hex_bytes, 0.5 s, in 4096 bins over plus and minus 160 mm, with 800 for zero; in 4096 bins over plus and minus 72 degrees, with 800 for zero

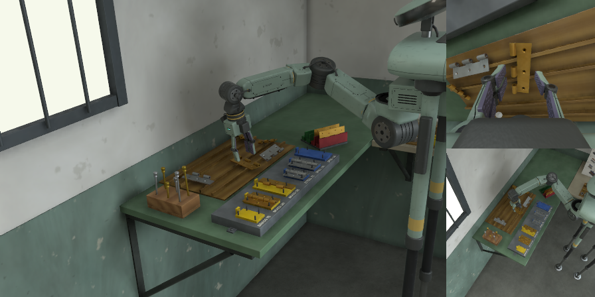R 31 701 1649, 13 98 11, -76 17 -62, 56. Base. Camera 768, -2 38 92, 100 6 0

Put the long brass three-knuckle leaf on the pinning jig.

8037F08F57F37FB804899800800800
